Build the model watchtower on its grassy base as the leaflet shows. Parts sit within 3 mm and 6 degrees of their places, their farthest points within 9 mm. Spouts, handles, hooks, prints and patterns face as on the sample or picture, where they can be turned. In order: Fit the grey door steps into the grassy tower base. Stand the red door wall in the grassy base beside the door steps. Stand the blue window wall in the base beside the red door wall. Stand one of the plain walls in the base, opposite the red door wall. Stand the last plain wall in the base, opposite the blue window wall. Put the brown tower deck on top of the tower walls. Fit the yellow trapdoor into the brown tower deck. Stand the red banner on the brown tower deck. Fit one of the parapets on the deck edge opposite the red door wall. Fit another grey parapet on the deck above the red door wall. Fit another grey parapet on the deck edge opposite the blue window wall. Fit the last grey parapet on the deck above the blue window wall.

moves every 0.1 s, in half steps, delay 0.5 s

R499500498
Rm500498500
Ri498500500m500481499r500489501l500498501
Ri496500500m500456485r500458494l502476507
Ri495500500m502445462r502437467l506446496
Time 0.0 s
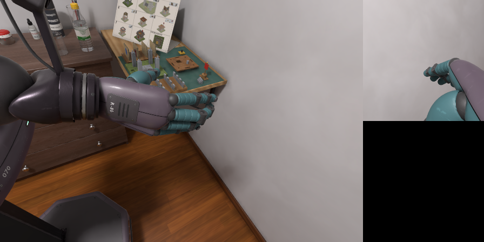C547 R509548314552530580583505444096t515488623i521606624m504606625r487607622l472604602e427453291

Rm502458456r503449447l507439468
Ri498500500m502482468r502476456l505461455
Rr501496479l501489465
Rm500499494l500501483
Rm500500496r500500498
Rr500501496l501500497 B502503503
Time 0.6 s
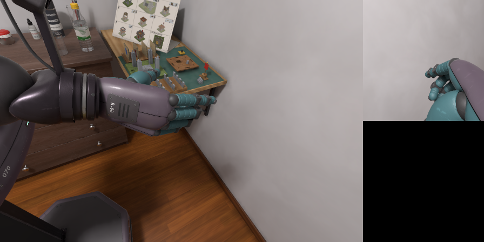C547 R509548314553530580583505444076t515488623i517605624m505553600r488551603l476563606e427453291

B506511510
Rr500500498 B512522521
Rr500500499 B517534531
B522543540
B525550546
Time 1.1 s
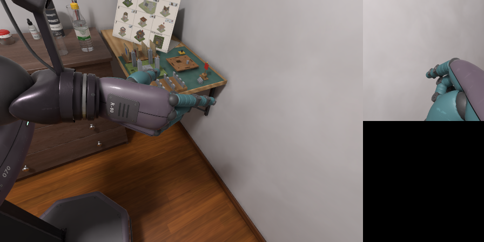C547 R509548315552529580583505444072t515488623i516605624m506544575r490540569l479539560e427453291

B527555551
B528559554
B529559555
B528557553
B525552549
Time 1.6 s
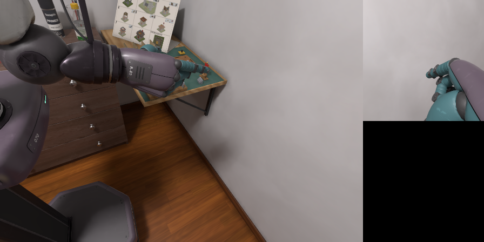C547 R508548348542530586589505455072t515488623i516605624m506544575r490540567l479539560e429453315

B522546543
B519538536
R500498494 B515528527
B509517517
hold
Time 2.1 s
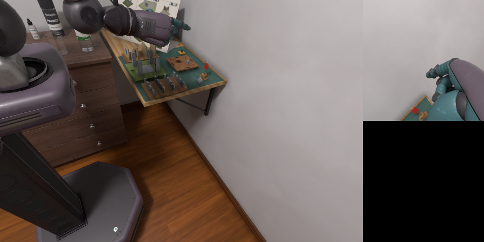C547 R497548402525530592596505473072t515488623i516605624m506544575r490540567l479539560e426453354

hold
hold
hold
hold
hold
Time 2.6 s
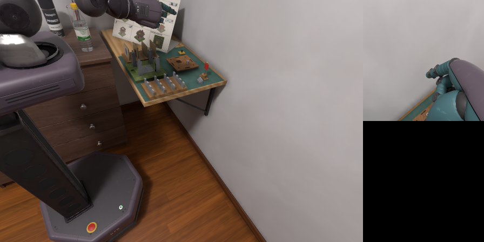C547 R488548425517530594598505481072t515488623i516605624m506544575r490540566l479539560e422453370

hold
hold
R511500501498506501500t500506502i500494502
R525502504494514500500t500512501i500489501
R546508512488524502500i500488501
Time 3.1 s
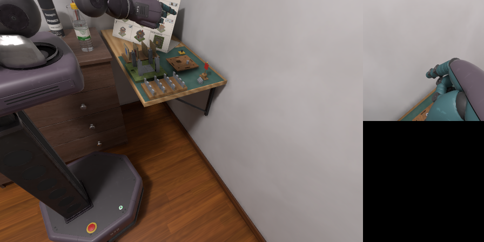C547 R488548424517530594598505481072t515488623i516605624m506544575r490540566l479539560e422453370

R560516516484534503500t500511500i500489500
R570526519482540504500t500502500i500499500
R575532521481542506500t500513501i500487501m500500498r500500498l500500498
R577536521482542508500t500505500i500496500m500499500r500500499l500500499
R577538522482544508500t500514500i500486500m500500499r500500499l500500499
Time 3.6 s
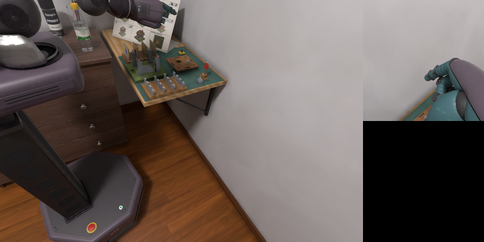C547 R492549425523532592597505475056t515498625i516594626m506544575r490540566l479539560e422453371

R577540521482544510500t500498499i500503499m500500501r500500501l500500501
R579542520482544510500
R579544520483544512500
R579548520485544511500t500498500
R579552522486544513500
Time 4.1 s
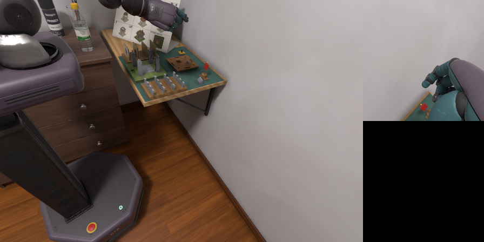C547 R509555429545545577585503448038t515510625i516583626m506543574r490540565l479539559e427456382

R579556522486544515500
R581562521486544515500
R579572520489542516500
R576586519491540516500
R569596517492538515500
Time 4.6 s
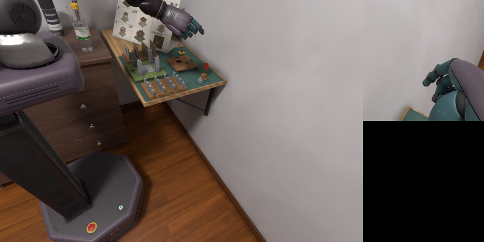C547 R524564432560556557567502426043t515507624i516587625m506544575r490540566l479539560e431462397

R550592511494528513500
R529576505496518508500
R513548500499508504500
hold
hold
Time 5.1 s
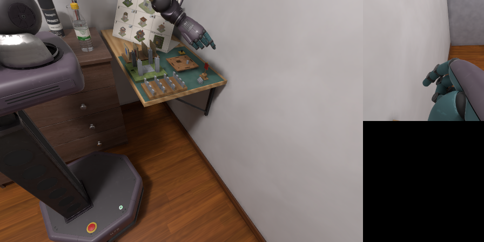C547 R543581437567568530540500408043t515507624i516587625m506544575r490540566l479539560e447481416

hold
hold
hold
hold
R501498496
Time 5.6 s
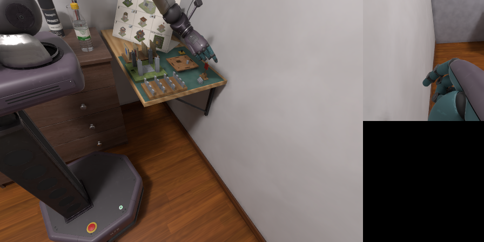C547 R546592437567571523533500405043t515507624i516587625m506544575r490540566l479539560e454490420

R500496494
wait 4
R494518500t500511500i500489500
R490538501t500510500m500500499r500500499l500500499
R484558503t500503500i500496500m501500500r500500499l501500500e500540532
R483566506t500502500i500497500r500501500
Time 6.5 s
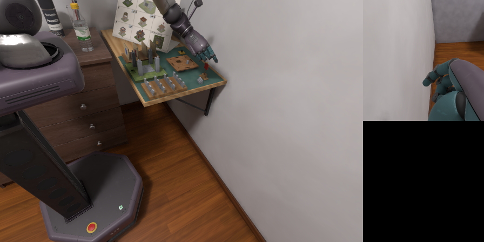C547 R546591437567571523533500406043t515507624i516587625m506544575r490540566l479539560e453490420

R480570505500498500500t500502500r500500501
R482572504
R482572504t500508499i500491499m499500499r500500499
R482572504t501522495i502477495m499500497r500500497l500500498
R482566504t500499500i500501500m499500500r500500499l499500500
R484556501t500494501i499509501m500500501r500500501
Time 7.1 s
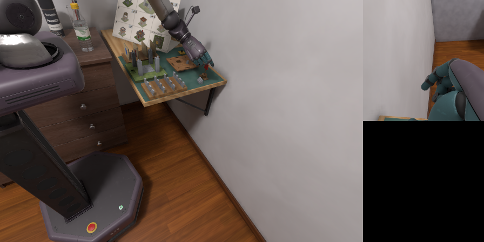C547 R544601438567571523533500406031t515515625i516578625m507544574r490540566l479539559e454497425

R489536499l500500501
hold
hold
Rt500499500
hold
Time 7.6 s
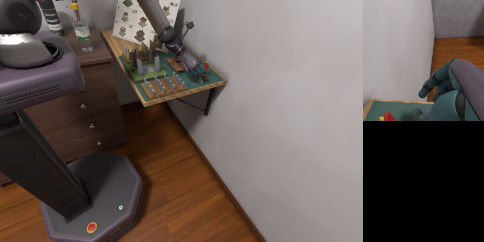C547 R541615439567571524533500406014t515526623i516566624m506544573r490540565l479539559e455507430

hold
R499508498t500506500i500496500
R497518499t500505500
R497526499t500505500i500496500
R497524499t500504500i500496500e498526511
R499518498t500504500i500496500
R499512498t500504500i500496500
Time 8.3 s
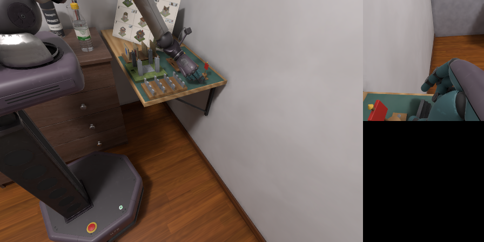C547 R540619439567571524533500406026t515518624i515576625m506544574r490540566l479539560e455509431

Rt500501500i500501500
Rt500503499i500497499m500500499r500500499l500500499
Rt500505499i500494499m500500497r500500497l500500497
hold
Rm500500497r500500497
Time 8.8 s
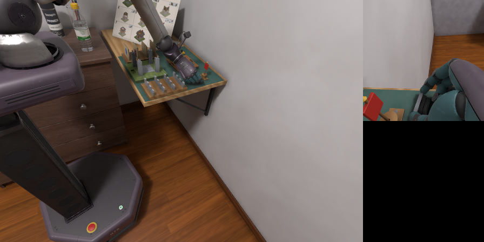C547 R539623440567571524533500406017t515525624i515570625m506544574r490540566l479539560e455513433

Rt500505499i501495499m500500497r500500497l501501498
R499488498m500500497r500500497l501501498
R499466498m500500497l500501498
R492446496
R482438496m500500498r500501499l500500499
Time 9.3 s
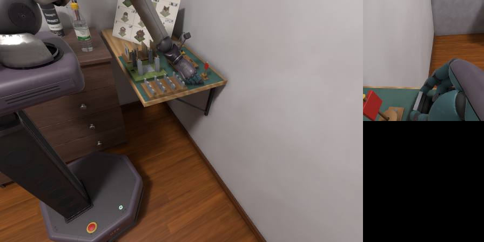C547 R539624440567571524533500406015t515526624i515569625m506544571r490540563l478539557e455514433

R456438494500498500500
R424440494500496500500
R396442493500494500500
R381446492500494500500
R375452492500494500500e417436492
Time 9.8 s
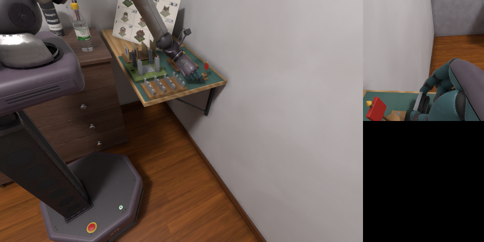C547 R538617440567571524534500406015t515526624i515569625m506544567r490540560l478541554e453508431

R373456492500494500500
R370460491
R368462492500496500500
R367466494500494500500
R368470496500494500500
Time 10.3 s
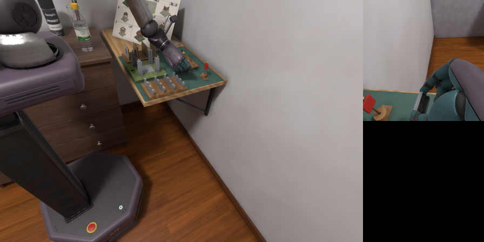C547 R518606439566571526537500407015t515526624i515569625m506544566r490541560l479540554e440493429

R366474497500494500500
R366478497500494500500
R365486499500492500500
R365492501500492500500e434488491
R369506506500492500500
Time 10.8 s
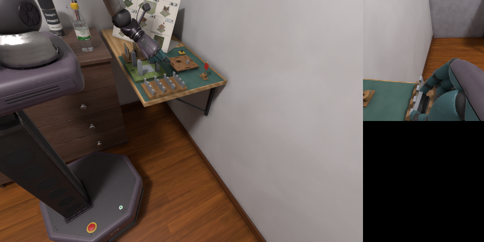C547 R491598438565571529541500409015t515526624i515569625m506544566r490541560l479540554e424482425

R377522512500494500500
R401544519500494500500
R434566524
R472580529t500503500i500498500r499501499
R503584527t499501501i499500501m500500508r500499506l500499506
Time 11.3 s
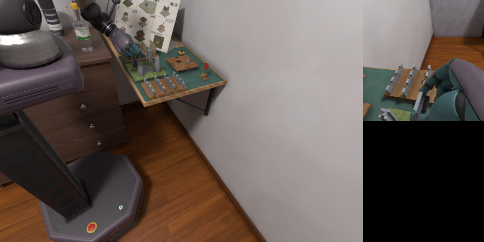C547 R463596439563570533546500411015t515526624i515569625m506544566r490541560l479540554e411478422

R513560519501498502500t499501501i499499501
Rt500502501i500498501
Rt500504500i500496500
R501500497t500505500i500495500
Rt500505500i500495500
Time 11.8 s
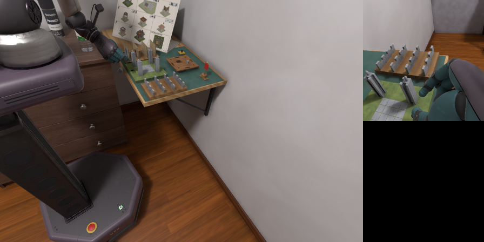C547 R450609444563570534548500412007t515531624i516565625m506543568r490541560l479540555e405489432

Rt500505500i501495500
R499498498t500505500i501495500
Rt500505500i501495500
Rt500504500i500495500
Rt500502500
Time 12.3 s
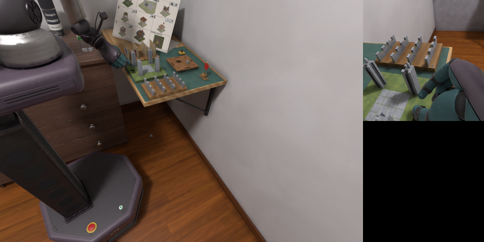C547 R452613446562571535549500413001t515536625i516560626m506544574r490540566l478539560e405493434

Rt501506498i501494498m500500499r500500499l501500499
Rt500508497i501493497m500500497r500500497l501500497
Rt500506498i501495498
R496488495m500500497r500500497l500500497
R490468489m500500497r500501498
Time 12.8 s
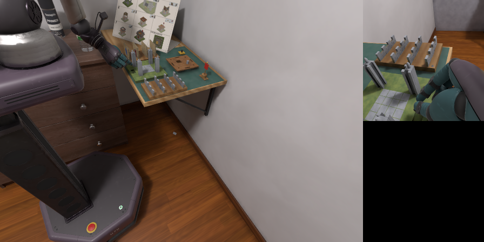C547 R452613446562571535549500413000t515541625i516554626m506544574r490540566l478539560e405493434

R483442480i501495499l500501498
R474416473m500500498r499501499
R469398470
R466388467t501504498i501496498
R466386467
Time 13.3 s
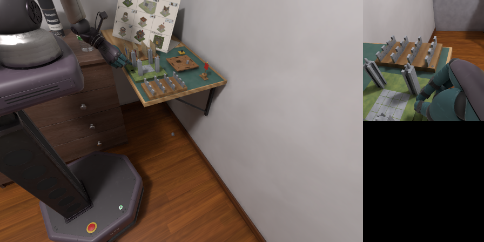C547 R451611446562571535549500413000t515542624i516554626m506544570r491540562l479539556e405491433

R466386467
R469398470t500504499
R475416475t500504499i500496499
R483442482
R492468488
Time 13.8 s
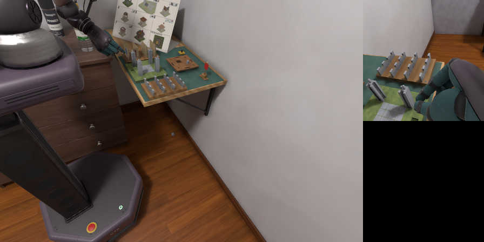C547 R445591440561571535549501413000t515542624i517553626m506544568r490541561l479540555e406474418

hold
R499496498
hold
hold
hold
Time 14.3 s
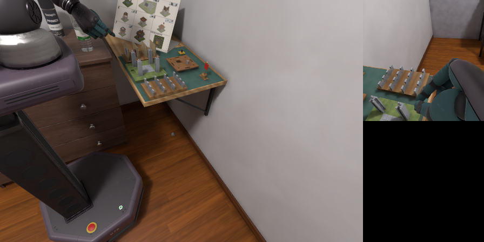C547 R440575436561571535549500413000t515542624i517554626m506544568r490541561l479540555e407463403

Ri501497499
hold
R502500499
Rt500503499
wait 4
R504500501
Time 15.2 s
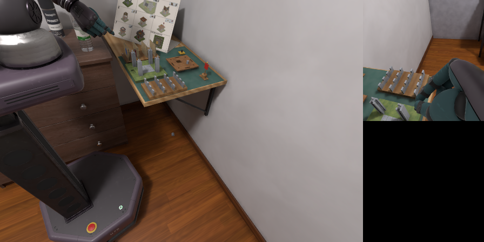C547 R440575436562571535549500413000t515542624i517554626m506544568r490541561l479540555e407463403

R515500506498498501500
R529502511496494499500t500503498
R544504517494492500500
R556504521494488500500
R570504525492486501500
R585504526487482500500e540506512
R599506525485480499500e551508514
R611508524480478498500e560510514
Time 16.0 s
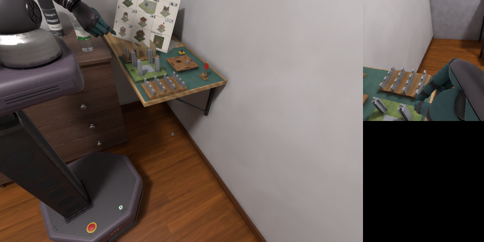C547 R443575437561571535550499413000t515542624i517554626m506544568r490541561l479540555e408464404

R624508517478476499500e563512510
R634508509474474498500e568512507
R644508500472472497500e575512502
R652510487467470496500e581514496
R655512471461470498500e585514490
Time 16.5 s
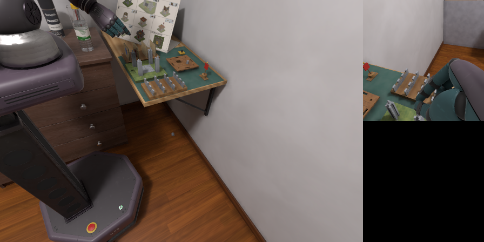C547 R459577443557574535559492420000t515542623i517554626m506544568r490541561l479540555e416465406

R658514455458468500500e588514481
R657518439454468501500e590514474
R655522420452466501500e592516467
R649524403448466503500e591516457
R639526385446468503500e588516449
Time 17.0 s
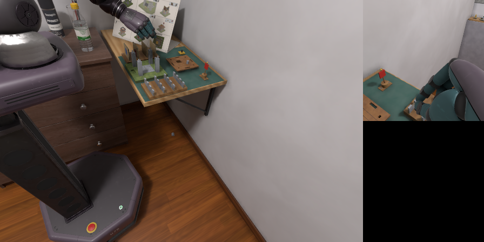C547 R487579444552580530573477436000t515542623i517554626m506544568r490541561l479540555e432468406

R628528372445468506500e586518441
R614530358444468508500e579516435
R600534348442468511500t500504499e575516428
R583534341443470513500e567518424
R568536340446472514500e562518422
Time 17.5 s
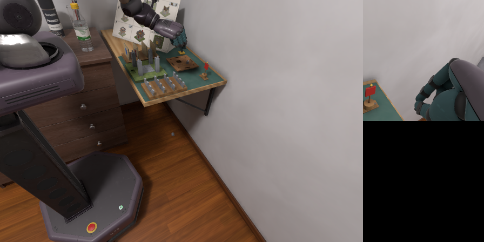C547 R519584429545588512585461465000t515542623i517554626m506544568r490541561l479540555e450471399

R554536340448474515500e553516421
R540534343453474516500e545516421
R526534347455476517500e538514424
R514530356459478516500e531514428
R506528367463480517500e526512432
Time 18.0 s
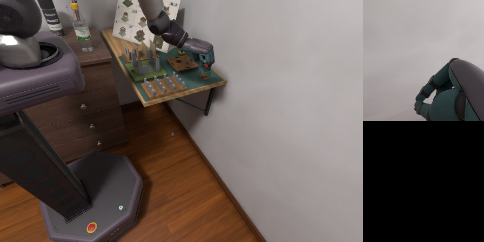C547 R541591399539591485592461502000t515542623i517554626m506544568r490541561l479540555e465474385

R500524382467482515500e519510439
R494522396471484514500e514510447
R492518414477488512500e510508454
R491514431482490510500
R492508452487492506500
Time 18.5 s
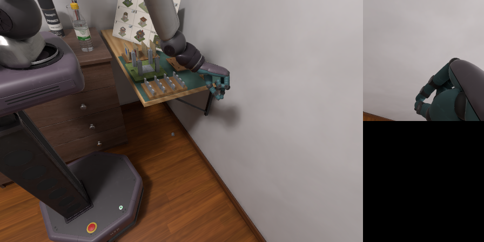C547 R548598367533586461593477529000t515542623i517554626m506544568r490541561l479540555e473477369

R494506470
R495502485496498501500
hold
hold
hold
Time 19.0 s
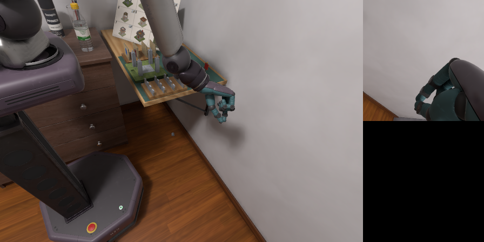C547 R547602347530581449591492541000t515542623i517554626m506544568r490541561l479540555e475478360

hold
hold
hold
R496498501
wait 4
R497502499
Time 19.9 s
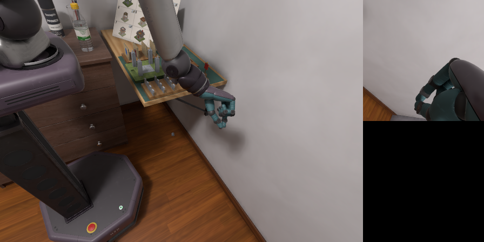C547 R546603344530580448590494542000t515542623i517554626m506544568r490541561l479540555e475479359

R497508499e499510498
R497518499e499518498
R498526501e497528499
R498534501e498534501
R498542501e498542501
R497550499e500550500
R499556498e502556499
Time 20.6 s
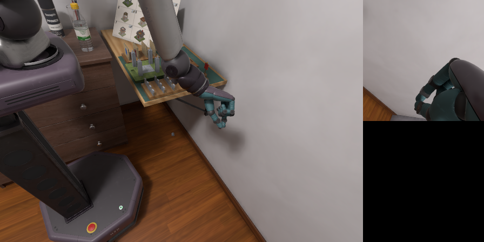C547 R546603344530580448590494542000t515542623i517554626m506544568r490541561l479540555e475480359

R499564498e506562500
R499564498e506564500
R497562499e504562501
R498558501500500500500t500503499e502558499
R498556501e502556499
